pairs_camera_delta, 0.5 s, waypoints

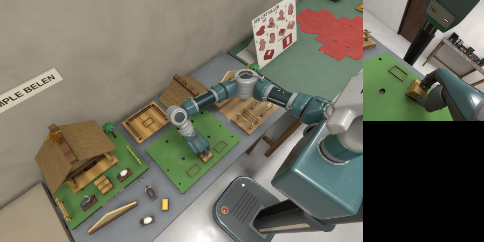R 89 127 887, 13 52 84, 71 55 -45, 13, tips 16 32 124, 24 60 125, 6 59 125, -10 40 62, -20 38 54. Base. Camera 897, -2 -51 -86

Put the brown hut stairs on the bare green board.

position x=+8 y=+2 z=+4 rotation rx=-0.1 ry=-5.3 rz=+3.2 grip=-13 thumb thumb_x=+1 thumb_y=+16 thumb_z=-6 index index_x=-1 index_y=-6 index_z=-2 middle middle_x=+0 middle_y=-9 middle_z=-4 ring ring_x=+0 ring_y=+0 ring_z=+0 little little_x=+1 little_y=+0 little_z=+0 | base forward=+0 left=+0 turn_left=+0.0
